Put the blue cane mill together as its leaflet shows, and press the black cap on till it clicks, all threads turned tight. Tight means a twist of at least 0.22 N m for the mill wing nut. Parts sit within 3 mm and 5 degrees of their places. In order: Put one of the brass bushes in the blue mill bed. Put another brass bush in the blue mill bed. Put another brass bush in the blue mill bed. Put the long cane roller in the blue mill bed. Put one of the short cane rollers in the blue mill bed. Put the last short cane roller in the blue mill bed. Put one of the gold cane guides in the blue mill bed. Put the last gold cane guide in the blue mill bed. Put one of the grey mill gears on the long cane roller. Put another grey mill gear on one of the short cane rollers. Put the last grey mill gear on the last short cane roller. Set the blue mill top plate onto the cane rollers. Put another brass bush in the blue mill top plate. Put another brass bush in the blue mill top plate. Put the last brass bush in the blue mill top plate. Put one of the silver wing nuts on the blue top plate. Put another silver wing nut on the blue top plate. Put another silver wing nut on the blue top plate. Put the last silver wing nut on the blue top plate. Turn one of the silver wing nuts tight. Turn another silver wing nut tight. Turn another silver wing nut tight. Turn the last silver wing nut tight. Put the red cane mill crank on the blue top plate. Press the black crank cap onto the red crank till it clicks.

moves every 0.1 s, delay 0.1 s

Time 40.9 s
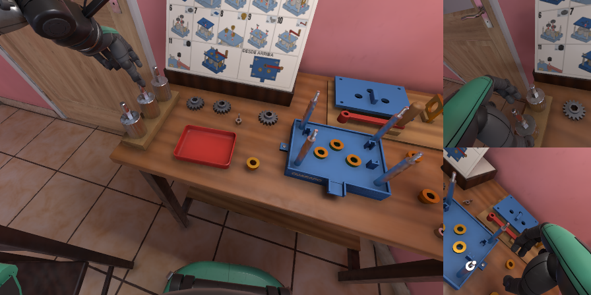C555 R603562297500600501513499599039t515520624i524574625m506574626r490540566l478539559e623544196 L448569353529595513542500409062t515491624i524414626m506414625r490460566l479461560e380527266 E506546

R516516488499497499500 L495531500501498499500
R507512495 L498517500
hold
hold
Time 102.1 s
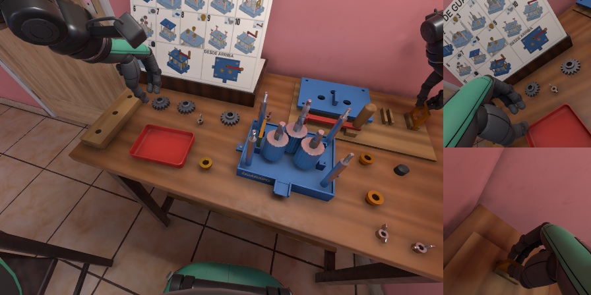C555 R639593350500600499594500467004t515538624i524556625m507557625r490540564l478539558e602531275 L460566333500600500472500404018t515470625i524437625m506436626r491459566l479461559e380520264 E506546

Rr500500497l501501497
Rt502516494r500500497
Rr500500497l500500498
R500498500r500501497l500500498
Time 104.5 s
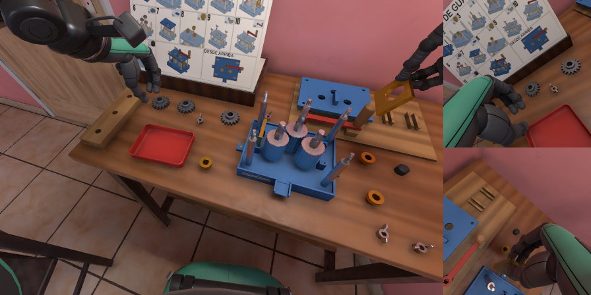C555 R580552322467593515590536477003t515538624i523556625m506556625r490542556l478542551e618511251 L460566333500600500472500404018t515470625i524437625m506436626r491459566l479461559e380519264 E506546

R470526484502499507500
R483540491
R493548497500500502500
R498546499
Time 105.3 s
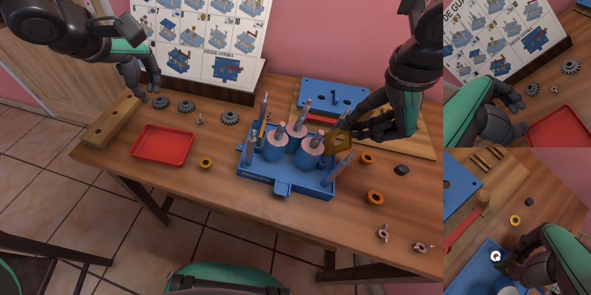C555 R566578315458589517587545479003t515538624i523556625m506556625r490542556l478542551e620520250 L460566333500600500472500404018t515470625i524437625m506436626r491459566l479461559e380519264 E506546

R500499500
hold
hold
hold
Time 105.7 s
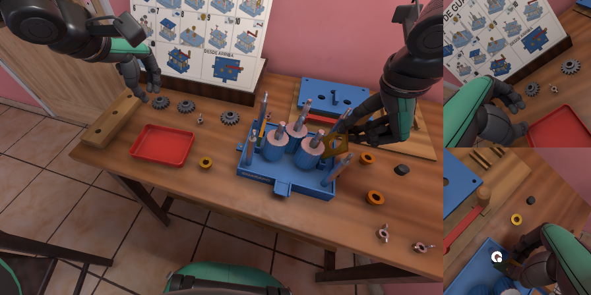C555 R566580315458589517587545479003t515538624i523556625m506556625r490542556l478542551e620520250 L460566333500600500472500404018t515470625i524437625m506436626r491459566l479461559e380519264 E506546

Rt501516494i499491496r499501499
R500500500499499501500
R500503501498496501500
R501506502497494502500
R503507498499496501500
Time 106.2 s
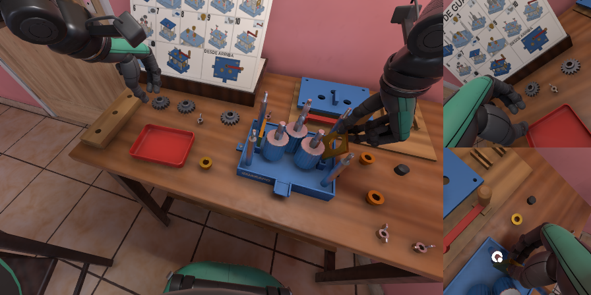C555 R566580315457589515587545481003t515538624i524556625m506556625r490543556l478542551e620520250 L460566333500600500472500404018t515470625i524437625m506436626r491459566l479461559e380519264 E506546

R504505494502500500500
R503503494499505499500
R502502498495509497500
R497501502492507492500
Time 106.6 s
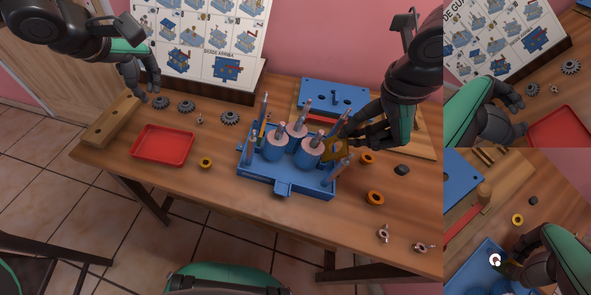C555 R567583314456589514587546481003t515538624i524556625m506556625r490543556l478542551e621521249 L460566333500600500472500404018t515470625i524437625m506436626r491459566l479461559e380519264 E506546

R493500505492503487500
R489498505492501484500
R488499504492500483500
R487500504493500483500e468485535
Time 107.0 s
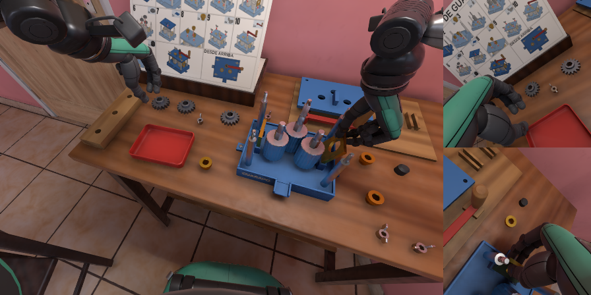C555 R566583315471596507591529471003t515538624i524556625m506556625r490543556l478542551e614519260 L460566333500600500472500404018t515470625i524437625m506436626r491459566l479461559e380519264 E506546

R487502504493500484500e467482531
R491503502496500489500
hold
hold
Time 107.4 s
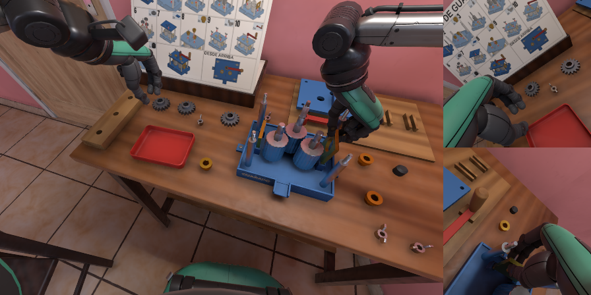C555 R563583317492600498595507469003t515539624i524556625m506556625r490543556l478542551e603514272 L460567333500600500472500404018t515470625i524437625m506436626r491459566l479461559e380519265 E506546

hold
R499500499
R499495499e499491499
R499491499e497487498
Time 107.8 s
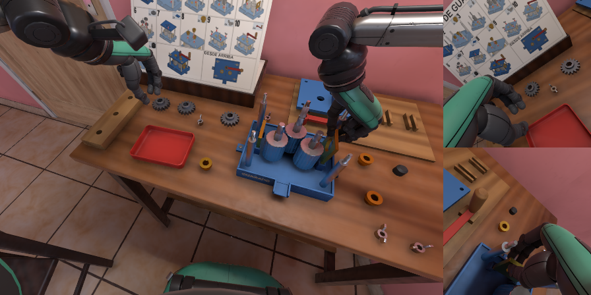C555 R562582317493600499595507469003t515538624i524556625m506556625r490543556l478542551e603514272 L460567333500600500472500404018t515470625i524437625m506436626r491459566l479461559e380519265 E506546

R500488499500500501500e498487497
R502489499502499504500e505489491 L500499499
R505495498504498508500e511490485
R507501497505498512500e518495479
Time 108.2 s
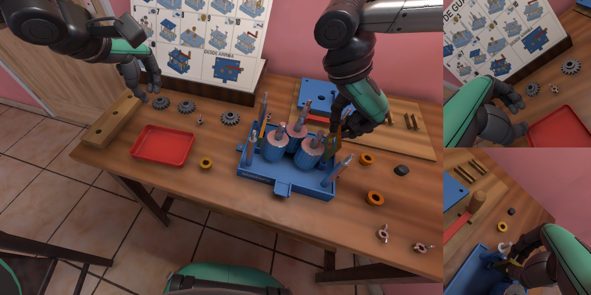C555 R562578317491600499595509470003t515538624i524556625m506557625r490543556l478542551e603508270 L460566333500600500472500404018t515470625i524437625m506436626r491459566l479461559e380519264 E506546

R507503497507498514500e525505474
R508505496508497515500e528514471
R508505496508497515500e528518469
R507506497507498514500
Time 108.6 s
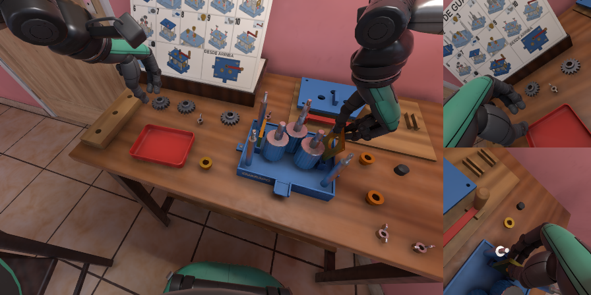C555 R564579316473596508592528475003t515538624i524556625m506557625r490543556l478542551e612510260 L460566333500600500472500404018t515470625i524437625m506436626r491459566l479461559e380519264 E506546

R506507498505498511500
R503504499503499506500
hold
hold
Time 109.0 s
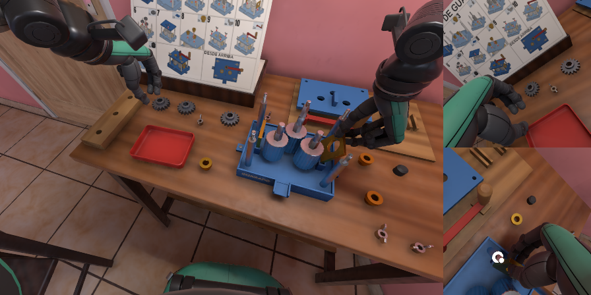C555 R566582315458590513588544480003t515538624i524556625m506557625r490543556l478542551e619516251 L460567333500600500472500404018t515470625i524437625m506436626r491459566l479461559e380519264 E506546

hold
R500500499
hold
R500500500500500501500
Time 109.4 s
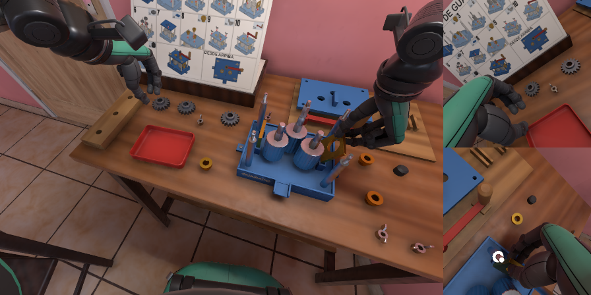C555 R566582315458590514587544480003t515538624i524556625m506557625r490543556l478542551e619516251 L460567333500600500472500404018t515470625i524437625m506436626r491459566l479461559e380519264 E506546

R502499501498499503500
R503500502496498505500
R504502498498500504500
R504503495500503501500t503516494i497491497
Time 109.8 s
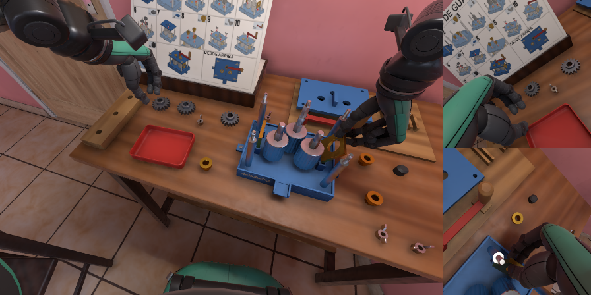C555 R566583316455588511586547480003t515538624i524556625m506557625r490543556l478542551e619516251 L460567333500600500472500404018t515470625i524437625m506436626r491459566l479461559e380519264 E506546

R503503494498506499500
R501502498494508497500
R496501502492506492500
R492500504492503487500
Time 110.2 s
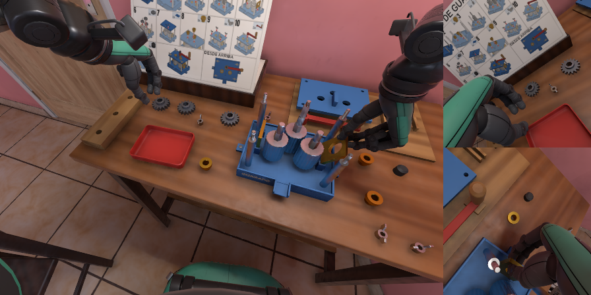C555 R568584314456589511585546472003t515538624i523556625m506556625r490543556l478542551e619517251 L460567333500600500472500404018t515470625i524437625m506436626r491459566l479461559e380519264 E506546

R488499504492501484500
R487499504492500483500e470486535
R486500503493500483500
R487502503494500484500
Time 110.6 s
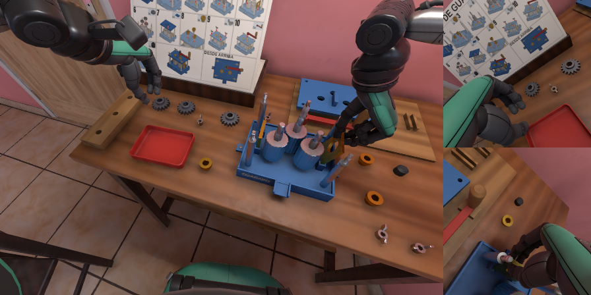C555 R566583316472596504590528466003t515539624i523556625m506557625r490543556l478542551e610512264 L460567333500600500472500404018t515470625i524437625m506436626r491459566l479461559e380519264 E506546

R490503501496500490500
hold
Rt501516494
R499503497499500500500
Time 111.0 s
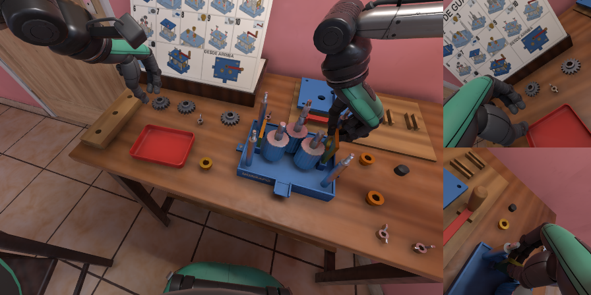C555 R563582317490599497593509465003t516538624i523556625m506556625r490543556l478542551e602509271 L460566333500600500472500404018t515470625i524437625m506436626r491459566l479461559e380519264 E506546

hold
hold
R499499497
R499494497t500516494i499491497e499493498
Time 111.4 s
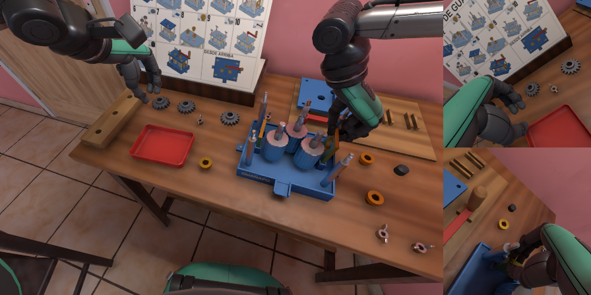C555 R563582317490599497593508465003t516539624i523556625m506556625r490543556l478542551e601509272 L460566333500600500472500404018t515470625i524437625m506436626r491459566l479461559e380519264 E506546

R499490497e496487498
R500488499500500501500e497487497
R501491499503499504500
R504497497506498508500
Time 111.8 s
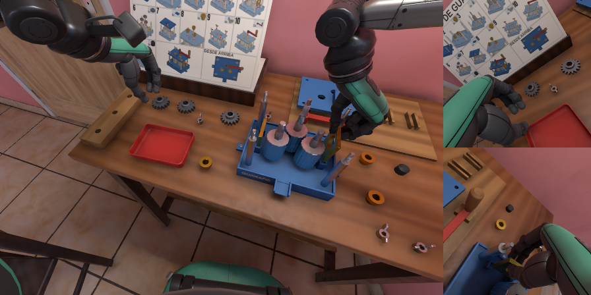C555 R562579316489599497593509465003t515538624i523556625m506557625r490543556l478542551e601505271 L460566333500600500472500404018t515470625i524437625m506436626r491459566l479461559e380519264 E506546

R506501496508497511500
R507502496509497513500
R507504495510497514500
R507504495510498514500
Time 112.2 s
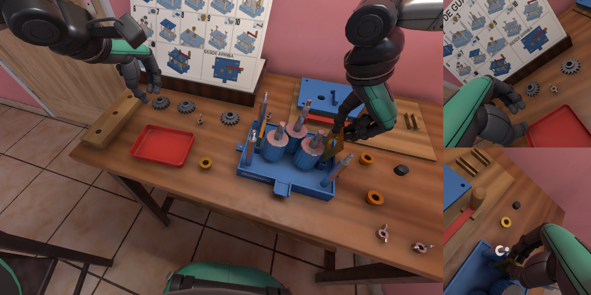C555 R564579316476597506592525470003t515538624i523556625m506557625r490543556l478542551e609507263 L460566333500600500472500404018t515470625i524437625m506436626r491459566l479461559e380519264 E506546

R506505496509498512500
R504505497507498509500
R502503498504499505500
hold
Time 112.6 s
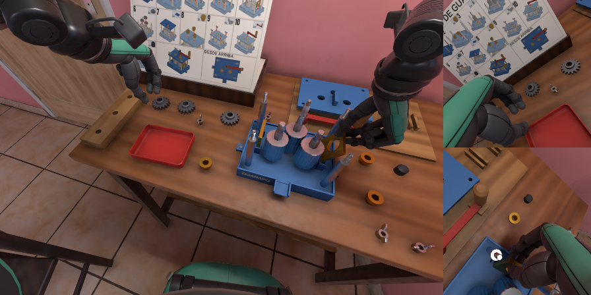C555 R565582315459590517587544477003t515538624i523556625m506557625r490543556l478542551e618513251 L460566333500600500472500404018t515470625i524437625m506436626r491459566l479461559e380519264 E506546

hold
R502500503497497502500
R504501505495495504500
R505503501498497503500
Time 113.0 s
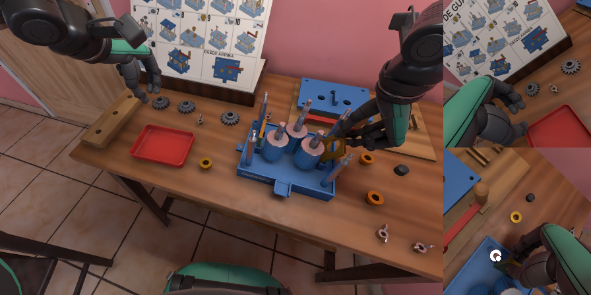C555 R566582315457589516586546478003t515538624i523556625m506557625r490543556l478542551e619513250 L460566333500600500472500404018t515470625i524437625m506436626r491459566l479461559e380519264 E506546

R504503495501501500500
R503503494499506498500
R502502498494509497500
R497501502492507493500t500515494
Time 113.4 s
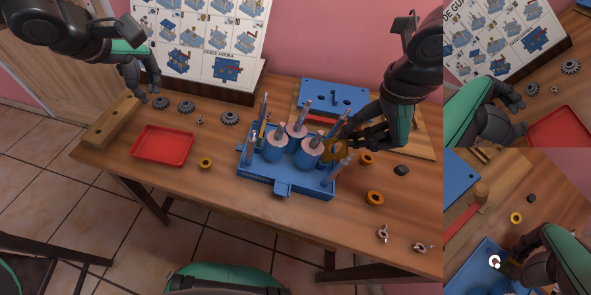C555 R567583314456589515585546477003t515538624i523556625m506557625r490543556l478542551e620515249 L460566333500600500472500404018t515470625i524437625m506436626r491459566l479461559e380519264 E506546

R492500505492503487500
R488499505492500484500
R487499504492500483500
R486500503493500483500
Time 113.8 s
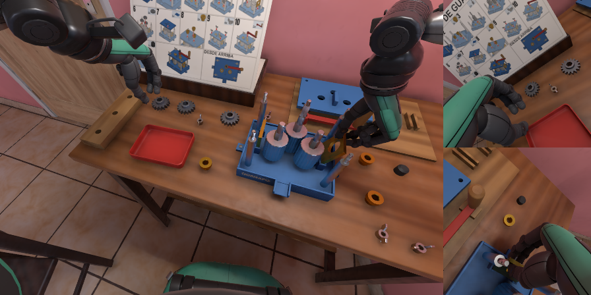C555 R566583315471595507589530467003t515539624i523556625m506557625r490543556l478542551e612511260 L460566333500600500472500404018t515470625i524437625m506436626r491459566l479461559e380519264 E506546

R487503503493500484500
R491504502495500490500
R496505500498500496500
R499505499
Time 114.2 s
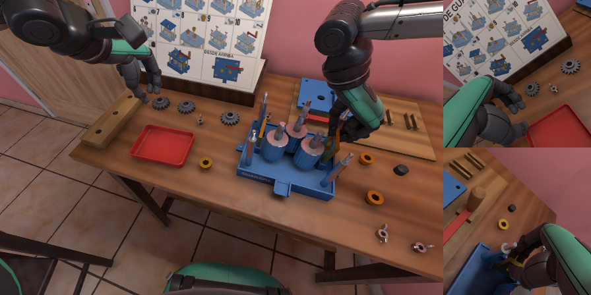C555 R563582317491600499593508465003t515538624i523556625m506556625r490543556l478542551e601508272 L460566333500600500472500404018t515470625i524437625m506436626r491459566l479461559e380519264 E506546

hold
R499504499
R499500499
R499495499
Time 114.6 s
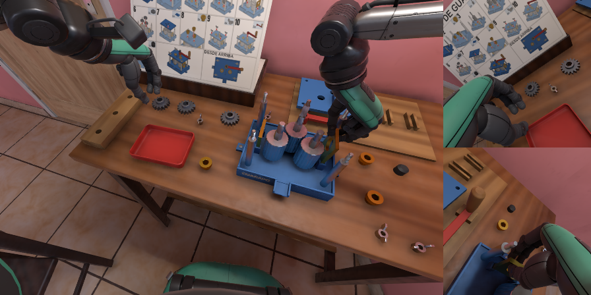C555 R562582317492600499593507465003t515538624i523556625m506556625r490543556l478542551e601508272 L460566333500600500472500404018t515470625i524437625m506436626r491459566l479461559e380519264 E506546

R499491499
R500488499
R502490499502499504500
R504495498504498508500
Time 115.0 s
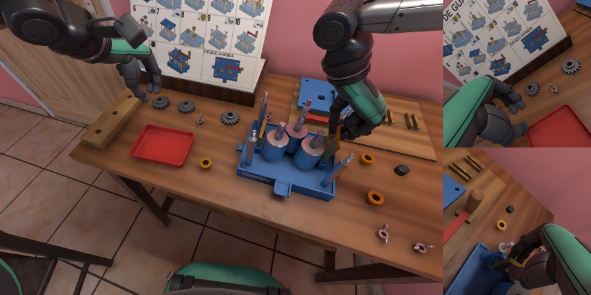C555 R562579316491600498593508465003t515538624i523556625m506557625r490543556l478542551e601507271 L460566333500600500472500404018t515470625i524437625m506436626r491459566l479461559e380519264 E506546

R507501497506498511500
R508504497507497514500e525505474
R508505497508497515500
R507505496508497515500
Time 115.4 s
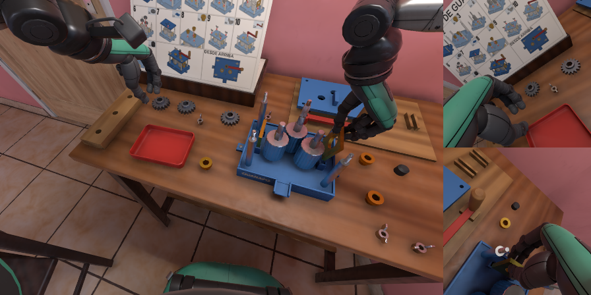C555 R564579316480598504592520468003t515538624i523556625m506557625r490543556l478542551e609508263 L460566333500600500472500404018t515470625i524437625m506436626r491459566l479461559e380519264 E506546

R506507496507498513500
R505507497506498511500
R503504499
R501501500501499503500
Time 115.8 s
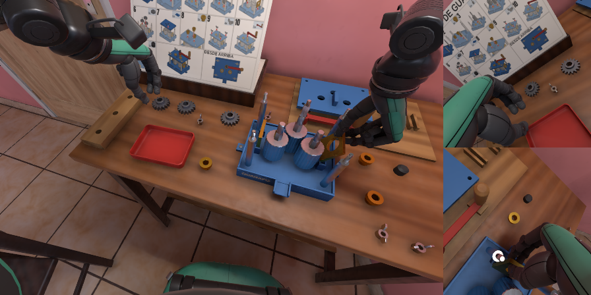C555 R566582315459590514587543476003t515538624i523556625m506557625r490543556l478542551e618513252 L460566333500600500472500404018t515470625i524437625m506436626r491459566l479461559e380519264 E506546

R500499500
R500499499500500500500
hold
hold
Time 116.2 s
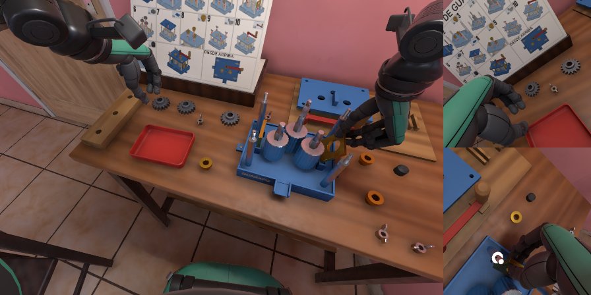C555 R566582315457589514586545477003t515538624i523556625m506557625r490543556l478542551e619514251 L460566333500600500472500404018t515470625i524437625m506436626r491459566l479461559e380519264 E506546

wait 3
R500500499
hold
Rt501515495i498491496m500491495
hold
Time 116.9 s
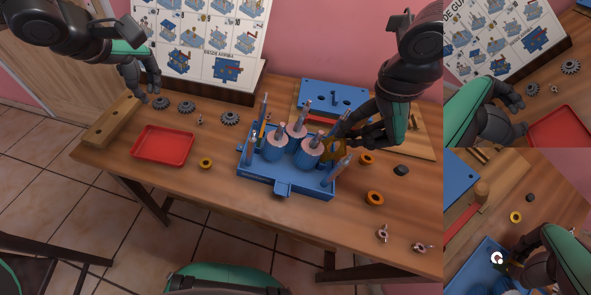C555 R566583315457589514586545477003t515538624i523556625m506557625r490543556l478542551e619514251 L460566333500600500472500404018t515470625i524437625m506436626r491459566l479461559e380519264 E506546

hold
R500499503498499501500
R501498504497498501500
R502500500499499500500
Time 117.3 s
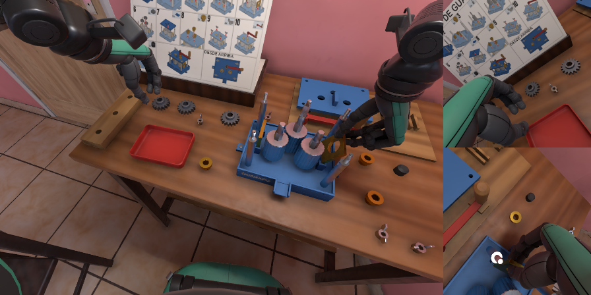C555 R566583315457589513586545477003t514537624i523555625m506556625r490543556l478542551e619514251 L460566333500600500472500404018t515470625i524437625m506436626r491459566l479461559e380519264 E506546

R503503495501501499500
R504504495499506498500
R503502498495509497500
R498501502492507493500
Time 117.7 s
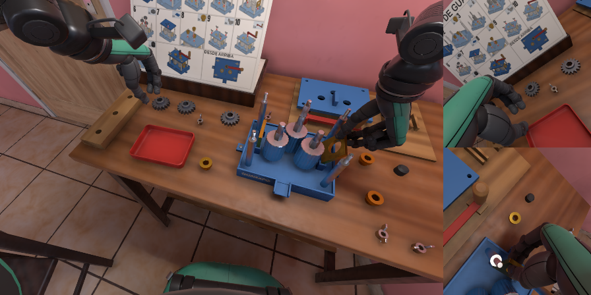C555 R567583314457589513586545476003t515537624i523555625m506556624r490543556l478542551e619515251 L460566333500600500472500404018t515470625i524437625m506436626r491459566l479461559e380519264 E506546

R492499504492503487500t501516495m499493497
R489499505492501484500e471487536
R488499504492500483500e467487536
R488500504493500483500
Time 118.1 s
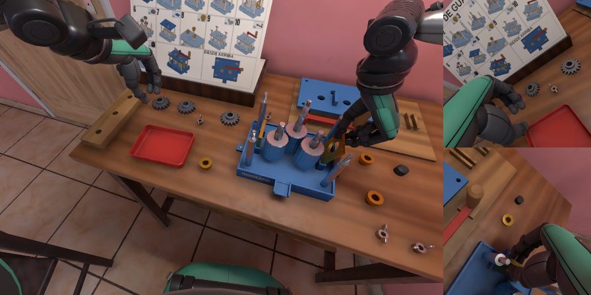C555 R566583315470595507589531465003t515538624i523555625m506556625r490543556l478542551e611511262 L460566333500600500472500404018t515470625i524437625m506436626r491459566l479461559e380519264 E506546

R488501503494500484500
R492501502496500490500
hold
R501499500500500499500
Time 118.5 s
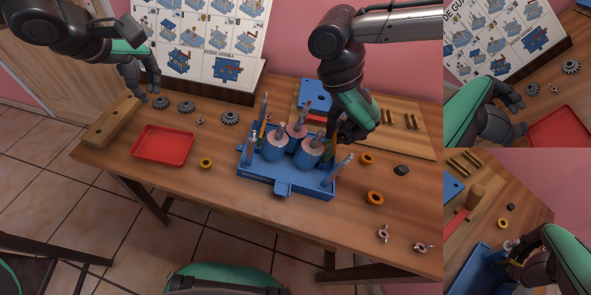C555 R562584316493600497593506463003t515538625i523555625m506556625r490543556l478542551e600508273 L460566333500600500472500404018t515470625i524437625m506436626r491459566l479461559e380519264 E506546

hold
R500500500
R499503502498500500500
R499506503496500500500
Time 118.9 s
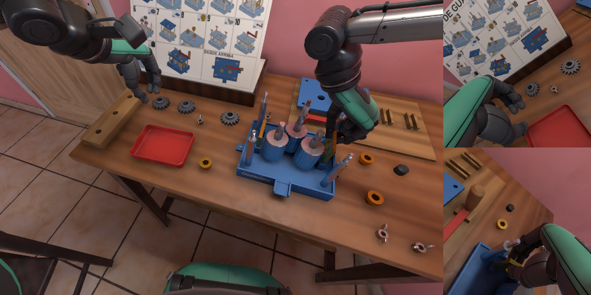C555 R562584317494600497593505463003t515538625i523555625m506556625r490543556l478542551e599508273 L460566333500600500472500404018t515470625i524437625m506436626r491459566l479461559e380519264 E506546

R500508502496500499500
R500508501
R500505500
hold
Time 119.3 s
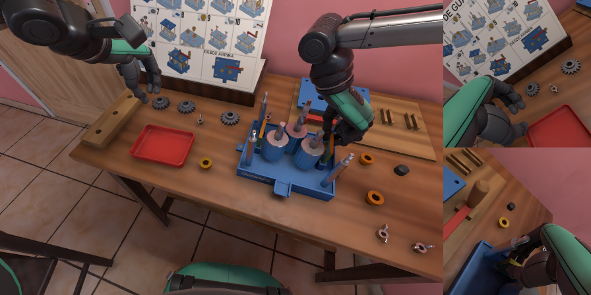C555 R562587317494600492593502463003t515538625i523555625m506556625r490543556l478542551e597510276 L460566333500600500472500404018t515470625i524437625m506436626r491459566l479461559e380519264 E506546

Rt502516494i499492497m500491496
hold
R500500500t502512496i499494498m500494497
Rt500504499i499498499m499498499
Rt500499500i499500500m499501500
Rt500499500i500501500m499501500
Rt500498500i500502500m500502500
Rt500498500i500503500m500503500
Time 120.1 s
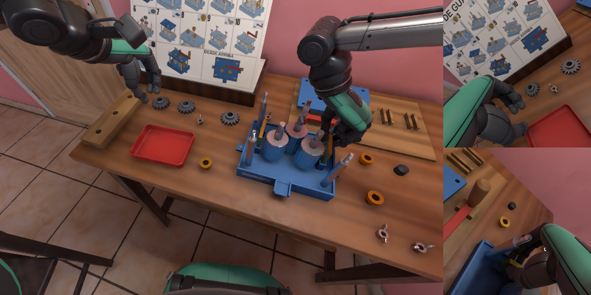C555 R562588317495600493593502463007t515535625i523557625m506558625r490543556l478542551e597510276 L460566333500600500472500404018t515470625i524437625m506436626r491459566l479461559e380519264 E506546

Rt500494500i500506500m500506500r500499501l500499501
Rm500504500r500499502l500500503
Rt500497499i501503500r500500505l500499503
Rr500499504l501498506
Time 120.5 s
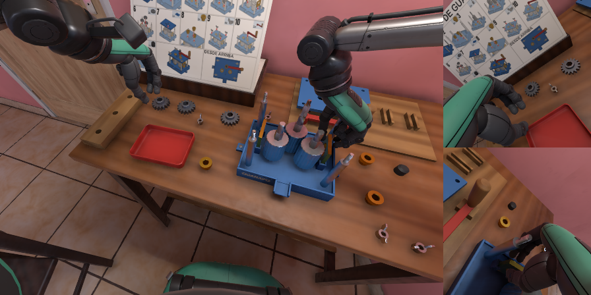C555 R562588317495600493593502463018t514530625i523562625m506563625r490542557l478541553e597510276 L460566333500600500472500404018t515470625i524437625m506436626r491459566l479461559e380519264 E506546

R500498500r500498507 L500501501500499500500t500502500i499498500m500498500
R500488500500499500500r500499505l500500503 L502509505500495500500t500508500i499492500m500493500
R502478499500497500500r500500504l500500502e500484494 L504517511500490500500t500513500i500487500m500488500
R505476498500491499500r500500502e499476491 L505519517500485500500t500517500i500484500m500484500
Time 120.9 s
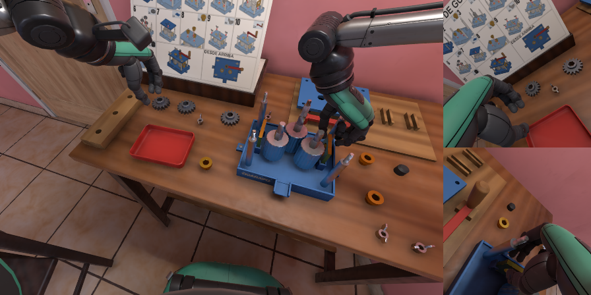C555 R562585317495600493593502464018t515530624i524563625m506563625r490540565l478540558e597510276 L460569334500600500476500403028t515474625i523432625m506432626r491459566l479461559e380519265 E506546

R508480497500485499500e504478487 L506516522501482500500t500516500i500485500m500484500
R510485496501481500500i500501500l501500501 L507514524501481501500i500490500
R512489496501480500500 L508513525501481501500
R513492496501479499500 L509512526501481500500
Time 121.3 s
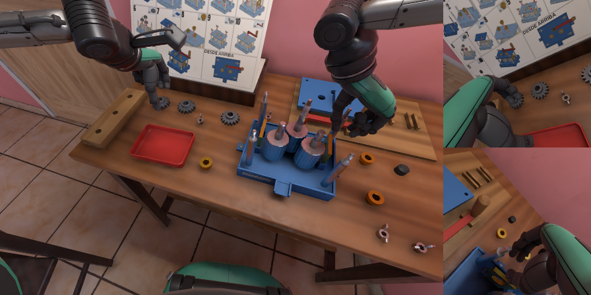C555 R565577316497600492599502484018t515530624i524563625m506563625r490540566l478539559e599502270 L463575343500600500501500400062t515492625i524415625m507414626r491459566l479461559e387517275 E506546

R513493496501479499500 L508512527501481500500
R512494495501480500500 L508513527501481500500
R513494495501480500500 L508514526501481500500
R514495495501480500500 L508516525501481501500e532502524
